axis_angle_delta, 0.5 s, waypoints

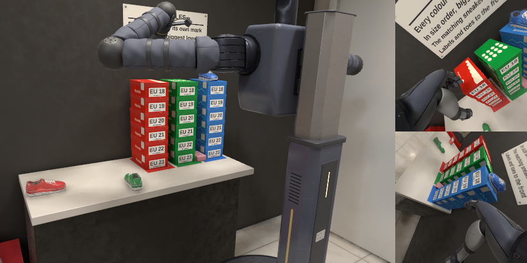R 473 -334 323, 32 -19 -93, 41 91 -5, 96, tips 15 -25 116, 21 118 116, 4 120 117, -12 120 113, -28 115 94. L 494 223 466, 7 -1 -100, -99 11 -7, 68, tips 15 -5 125, 21 -88 126, 4 -88 125, -13 -89 122, -26 -87 110. Base. Camera -664 855 508, 78 -57 -23, -58 -81 4

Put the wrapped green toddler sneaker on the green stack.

right position: 0.0 0.0 0.0; gripper: 9.6; thumb: -0.1 0.0 0.0; index: 0.0 0.0 0.0; middle: 0.0 0.0 0.1; ring: 0.0 -0.1 0.1; little: 0.0 0.1 -0.1
left position: -2.8 10.1 -12.1; rotation: -0.06 0.06 1.00 34.4; gripper: 6.9; thumb: 0.0 0.0 0.0; index: 0.0 -0.1 0.0; middle: 0.0 0.0 0.0; ring: 0.0 0.0 0.0; little: -0.1 -0.3 -0.1
